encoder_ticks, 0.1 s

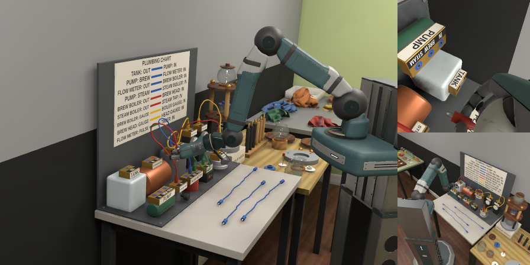R joints 25 51 120 -60 -78, 586 -275 202, 39 -83 -40, 89 45 -5, 2, tips 18 35 106, 19 58 108, 7 46 63. Torso joints 779. Base. Camera 965 1376 777, -26 -93 -27, -97 25 6
2330,2625,3411,1363,1165,2,18,35,106,19,58,108,7,46,63,779,0,0,2048

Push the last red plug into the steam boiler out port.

2335,2646,3335,1416,1164,0,20,46,100,20,47,101,7,45,62,779,0,0,2048
